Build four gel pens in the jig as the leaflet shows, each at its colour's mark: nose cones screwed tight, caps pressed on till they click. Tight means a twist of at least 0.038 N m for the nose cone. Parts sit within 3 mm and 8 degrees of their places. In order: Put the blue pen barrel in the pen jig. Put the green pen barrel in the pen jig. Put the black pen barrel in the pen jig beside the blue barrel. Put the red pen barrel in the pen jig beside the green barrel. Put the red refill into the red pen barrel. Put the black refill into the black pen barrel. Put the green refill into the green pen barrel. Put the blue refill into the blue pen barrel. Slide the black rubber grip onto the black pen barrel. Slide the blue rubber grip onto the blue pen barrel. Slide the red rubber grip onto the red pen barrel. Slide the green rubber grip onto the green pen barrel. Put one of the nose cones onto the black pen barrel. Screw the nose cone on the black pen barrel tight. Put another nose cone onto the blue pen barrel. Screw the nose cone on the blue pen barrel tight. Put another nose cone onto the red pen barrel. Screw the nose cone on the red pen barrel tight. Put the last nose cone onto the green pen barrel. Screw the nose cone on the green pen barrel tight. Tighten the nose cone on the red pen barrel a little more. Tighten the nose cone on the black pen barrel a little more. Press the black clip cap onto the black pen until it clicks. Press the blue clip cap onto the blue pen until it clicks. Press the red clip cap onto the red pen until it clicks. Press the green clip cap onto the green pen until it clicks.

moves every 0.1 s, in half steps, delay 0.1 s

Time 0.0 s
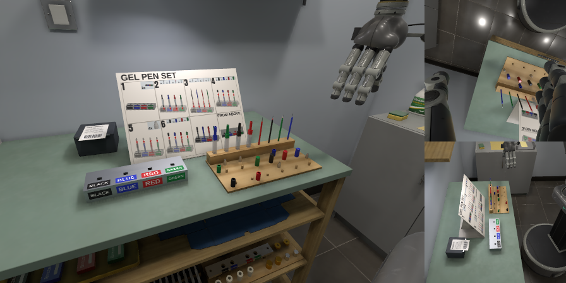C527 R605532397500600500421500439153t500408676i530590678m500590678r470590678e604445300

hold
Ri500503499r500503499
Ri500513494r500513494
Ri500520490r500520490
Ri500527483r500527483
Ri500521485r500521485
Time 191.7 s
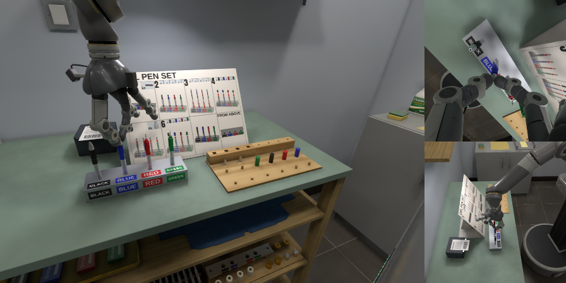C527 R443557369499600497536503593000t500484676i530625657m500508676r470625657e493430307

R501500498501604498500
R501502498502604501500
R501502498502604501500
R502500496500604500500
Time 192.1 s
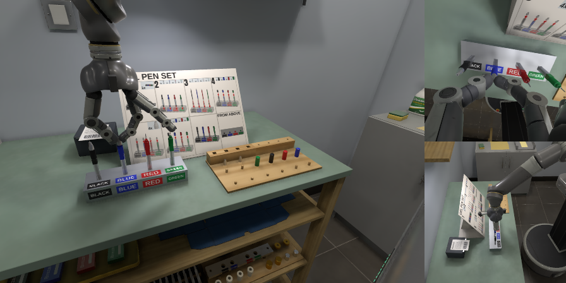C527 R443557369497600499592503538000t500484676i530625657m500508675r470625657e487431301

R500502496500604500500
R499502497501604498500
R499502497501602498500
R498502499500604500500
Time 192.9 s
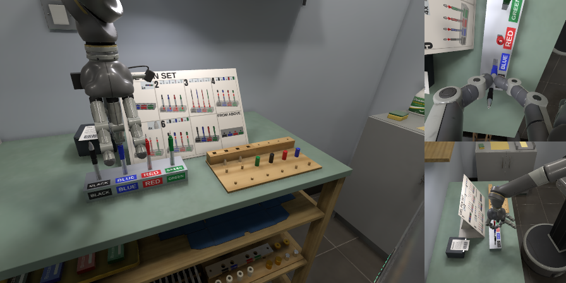C527 R443557368498600502542503409000t500484676i530625657m500508675r470625657e474439285

hold
R500500500501500498500
hold
hold
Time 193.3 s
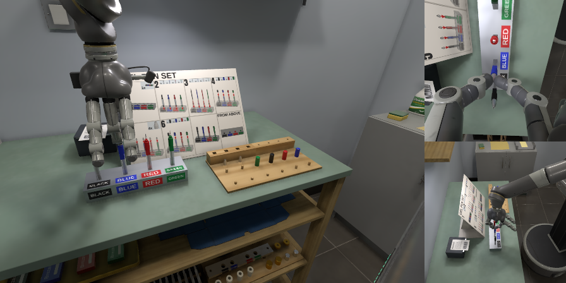C527 R443557368499600503533503406000t500484676i530625657m500508675r470625657e472441284

R502502501500502500500t500501500m500499500
hold
Rt500499500m500501500
Rt500498500m500501500
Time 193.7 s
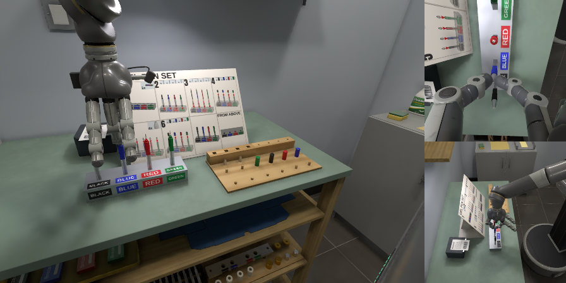C527 R443557368499600503532503405003t500483676i530625657m500509676r470625657e472441283

Rt500497499m500502499
R500500500t500496500m500504500
Rt500495500m500508501
Rt500497500m500508502
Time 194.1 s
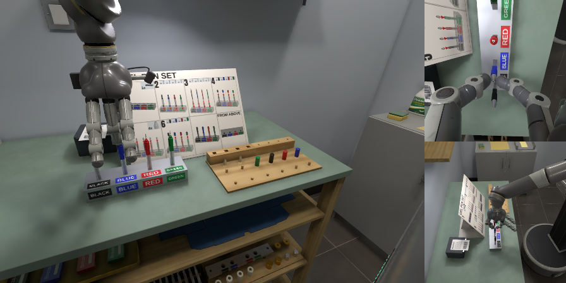C527 R443557368499600503532503405010t500480676i530625657m500512676r470625657e472441283

hold
Rm500503501
Rm500502501
hold
R500500500497494501500
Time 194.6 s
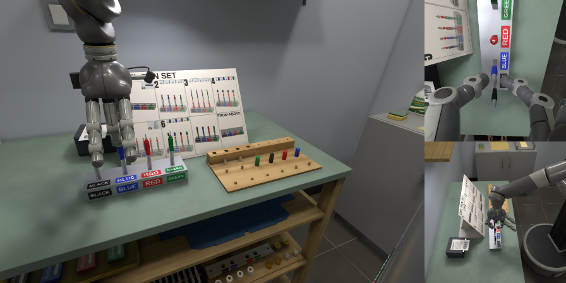C527 R443557368499600503532503405019t500478676i530625657m500520678r470625657e472441283

R500502500496472500500m500501500
R501504503493446496500
R501506503492422493500
R498506504492404493500
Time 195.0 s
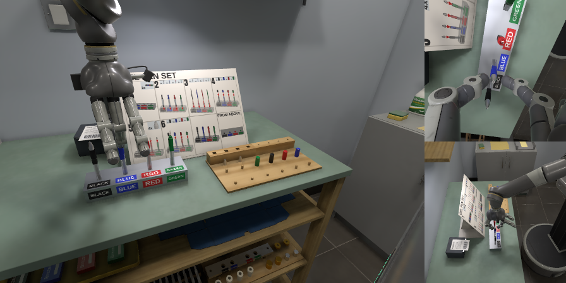C527 R443558368501600499559499419020t500478676i530625657m500520678r470625657e474441287

R499506502493396492500
R499504502496396491500
R498502499498396495500
R500500500501396498500
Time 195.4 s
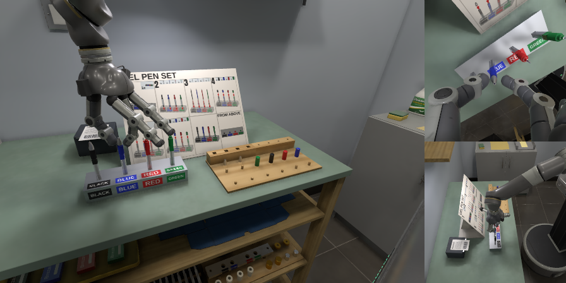C527 R443559368509600499599491486020t500477676i530625657m500521678r470625657e477440294

R501500498500396500500
R501500498500396500500
R500500500500396500500
R500498500500396500500
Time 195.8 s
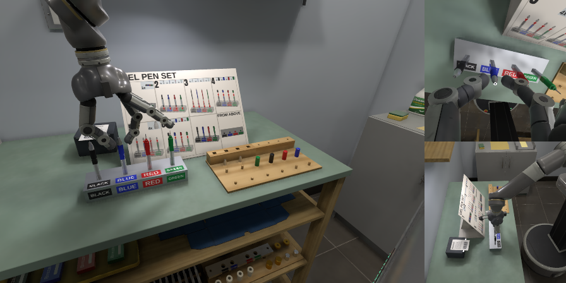C527 R443559368507600506578491562020t500477676i530625657m500521678r470625657e482434297

R503500499500396500500
R503500499499396502500
R500498500497398501500
R502498501500398500500
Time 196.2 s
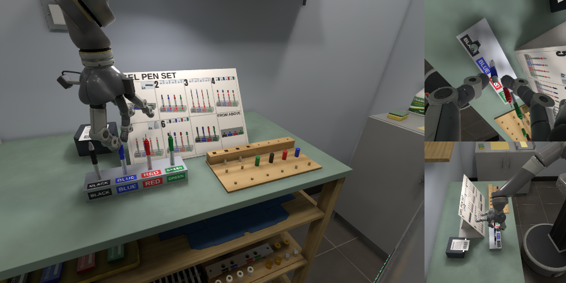C527 R443559368501600509508491599020t500477676i530625657m500521678r470625657e490429302

R502500501500396500500
R503500499500396500500
R502500501500396500500
R500500500498396499500
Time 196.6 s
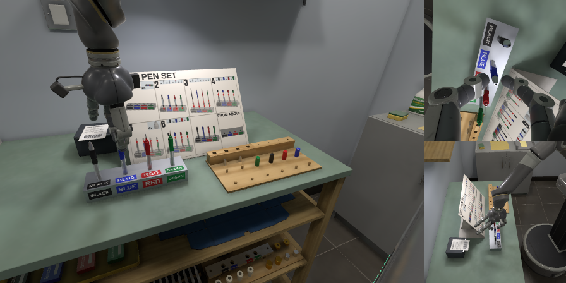C527 R443559368494600507434491574020t500477676i530625657m500521678r470625657e500426310

R500500500497398501500
R501500503499400502500
R501500503500402500500
R500500500498402499500
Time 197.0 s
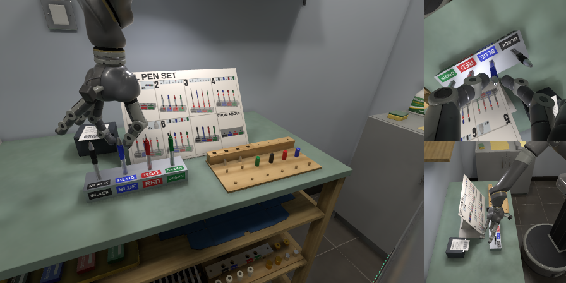C527 R443559368491600501401491505020t500477676i530625657m500521678r470625657e509427320

R500500500498402499500
R502502501500402500500
R499500502500400500500
R500500500500400500500
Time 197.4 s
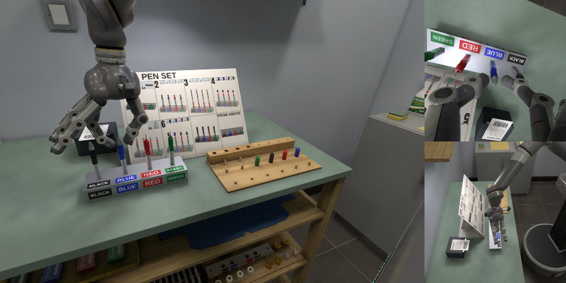C527 R443559368494600495425492434020t500477676i530625657m500521678r470625657e514432327

R499500502500402500500
R500502500498402499500
R498500499498410499500
R498500499500424500500
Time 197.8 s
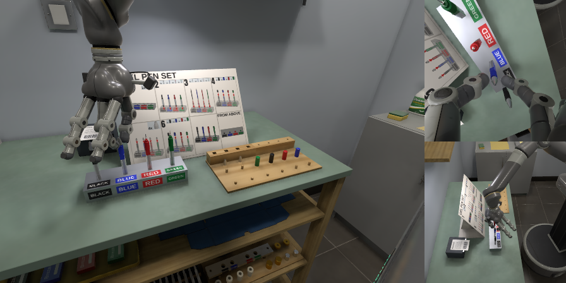C527 R443559368499600491492491401020t500477676i530625657m500521678r470625657e516437332

R500500500500448500500
R500500500500478500500
hold
hold
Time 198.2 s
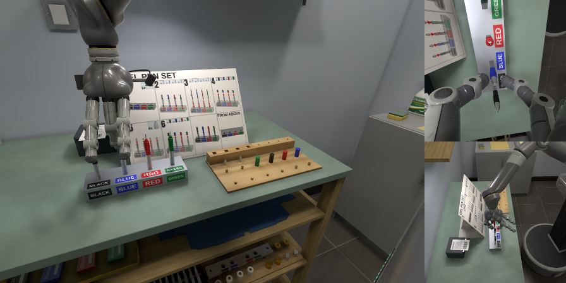C527 R443559368502600491523491403020t500477676i530625657m500521678r470625657e516440334

hold
Rt500506500m500488498
hold
Rm500488498
Rm500492498
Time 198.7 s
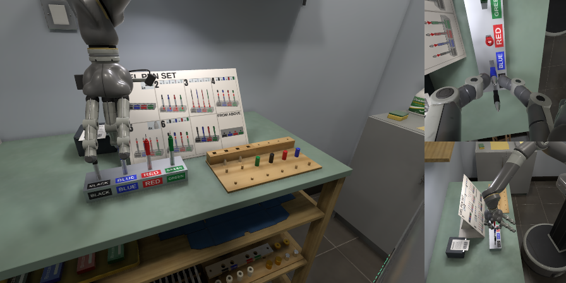C527 R443559368502600492523491403009t500481676i530625657m500513677r470625657e516440334

Rt500505499m500487496
Rt500507498m500485494
Rt500509497m500484492
Rt500512496m500483492
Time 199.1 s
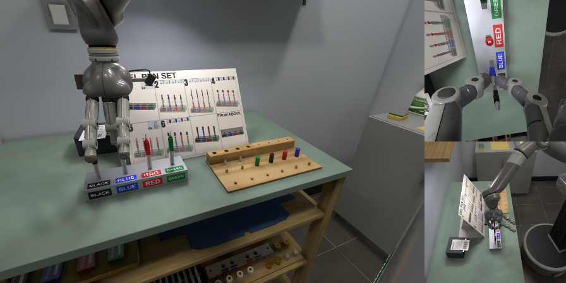C527 R443559368502600492522491403006t500480677i530625657m500509677r470625657e516440334

Rt500514495
Rt500516493m500484492
hold
hold
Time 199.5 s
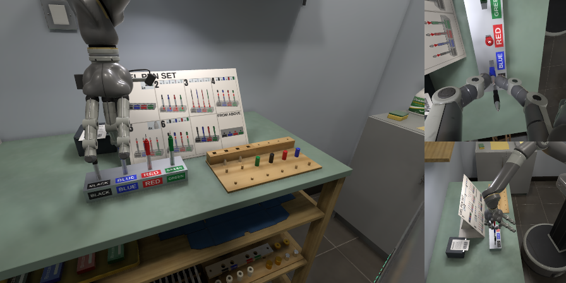C527 R443559368502600492522491403005t500481677i530625657m500509677r470625657e516440334

hold
R501500498500526500500
R501500498500556500500
R500500500500580500500
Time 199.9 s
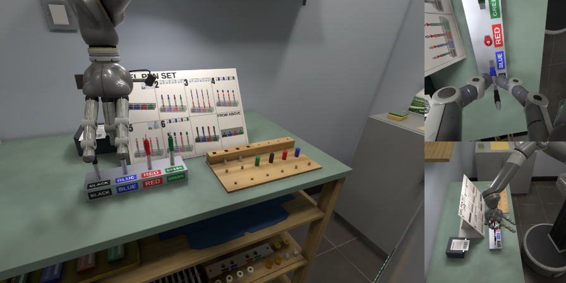C527 R443559368501600491515491401005t500483676i530625657m500511677r470625657e516439333

R499502497500594500500
R499500497500598500500
R501500498500598500500e482472470
R500500500500598500500
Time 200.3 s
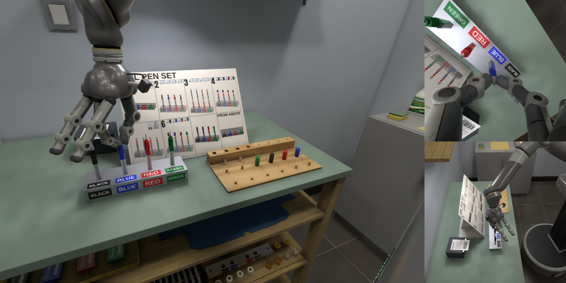C527 R443559368496600492449491415005t500483676i530625657m500511677r470625657e515435330

R500500500500600500500
R502500501500600500500
R500500500500598500500
R498500499502600501500
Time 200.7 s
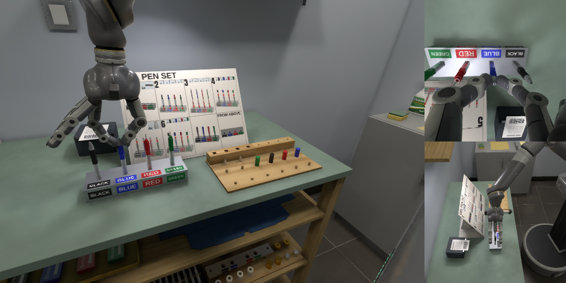C527 R443559368492600496407491466005t500483676i530625657m500511677r470625657e511430323

R500502500500600500500
R502500501500600500500
R500502500501602498500
R500500500501604498500
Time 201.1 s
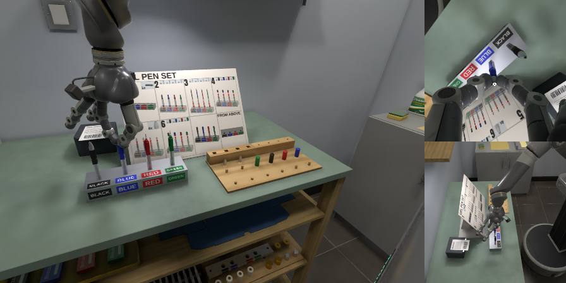C527 R443559369492600504414491550005t500483676i530625657m500511677r470625657e504427315

R500500500500604500500
R500500500500604500500
R500502500501604498500
R501502498501602498500
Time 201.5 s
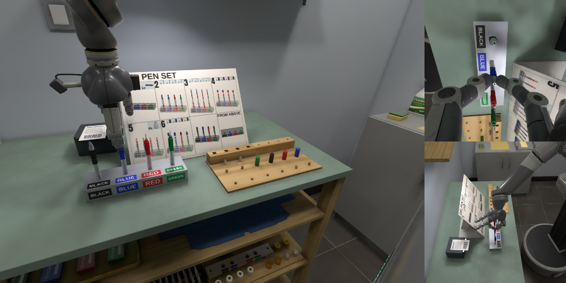C527 R443559369498600508477492597005t500483676i530625657m500511677r470625657e494427305

R500500500500604500500
R502500501500604500500
R500502500501604498500
R501502498501604498500
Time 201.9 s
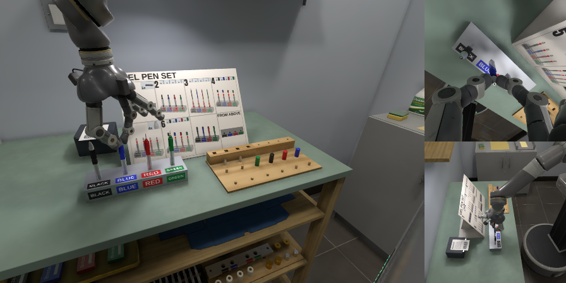C527 R443559369504600507554492584005t500483676i530625657m500511677r470625657e485432298

R500502500500604500500
R502502501500604500500
R500502500500604500500
R499502497500602500500
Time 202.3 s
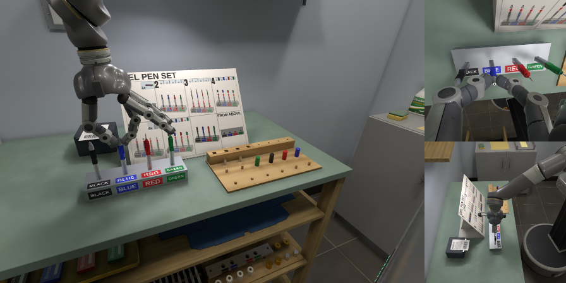C527 R444559369509600501598491518005t500483676i530625657m500511677r470625657e478438294

R501502498500604500500
R502502501500604500500
R500502500500602500500
R500502500500594500500
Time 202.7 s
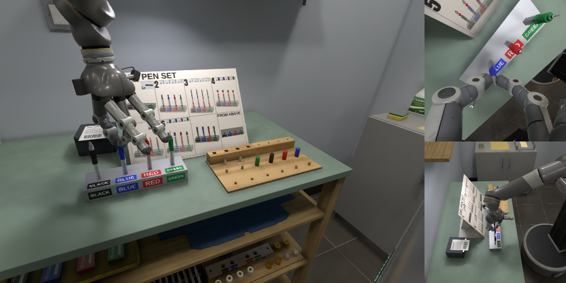C527 R443559368507600495580491441005t500483676i530625657m500511677r470625657e473445291

R500502500500578500500
R500500500500552500500
hold
R502502501500502500500
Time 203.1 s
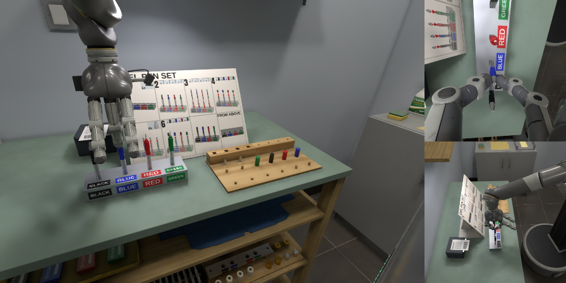C527 R443559368503600492534491406005t500483676i530625657m500511677r470625657e470448289

hold
hold
R500500500500500500500
Rt500501500m500497499
Rt500500501m500499500
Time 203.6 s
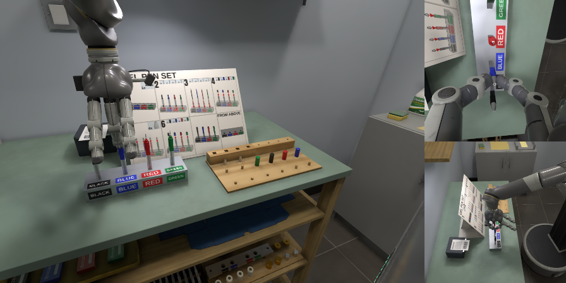C527 R443559368503600492532491406005t500483676i530625657m500511677r470625657e470448289

Rt500499500m500501500
Rt500498499m500502499
R500502500500486500500t500497499m500503499
R500500500500460500500t500495499m500507500
R499498502500432500500t500496500
R500500500500410500500t500499500
